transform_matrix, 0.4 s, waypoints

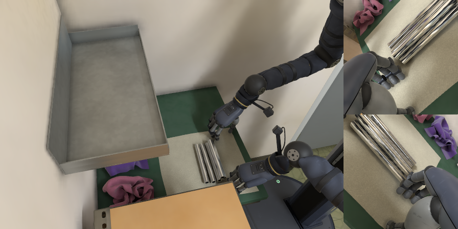R 362 -214 15, 0 0 -100, 98 19 0, 47, tips 15 16 124, 21 78 125, 4 79 125, -13 75 121, -28 77 110. L 379 -14 15, 0 0 -100, -97 26 0, 48, tips 14 -15 124, 21 -78 125, 4 -78 125, -12 -75 122, -27 -77 109. Camera 713 286 818, -18 -62 -76, -96 28 -1
right matrix: -0.188 0.982 0.001 0.362 0.982 0.188 0.000 -0.214 0.000 0.001 -1.000 0.015; gripper: 0.047; thumb: 0.015 0.016 0.124; index: 0.021 0.078 0.125; middle: 0.004 0.079 0.125; ring: -0.013 0.075 0.121; little: -0.028 0.077 0.110
left matrix: -0.261 -0.965 0.000 0.379 -0.965 0.261 -0.001 -0.014 0.001 -0.001 -1.000 0.015; gripper: 0.048; thumb: 0.014 -0.015 0.124; index: 0.021 -0.078 0.125; middle: 0.004 -0.078 0.125; ring: -0.012 -0.075 0.122; little: -0.027 -0.077 0.109

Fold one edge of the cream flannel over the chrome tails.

right matrix: -0.189 0.982 0.002 0.365 0.982 0.189 0.005 -0.214 0.004 0.003 -1.000 0.012; gripper: 0.012; thumb: 0.016 0.039 0.120; index: 0.020 0.063 0.123; middle: 0.004 0.070 0.124; ring: -0.013 0.068 0.121; little: -0.028 0.071 0.110
left matrix: -0.269 -0.963 -0.005 0.382 -0.963 0.269 0.007 -0.014 -0.005 0.007 -1.000 0.011; gripper: 0.009; thumb: 0.016 -0.042 0.119; index: 0.020 -0.064 0.123; middle: 0.004 -0.068 0.123; ring: -0.012 -0.069 0.122; little: -0.027 -0.071 0.109
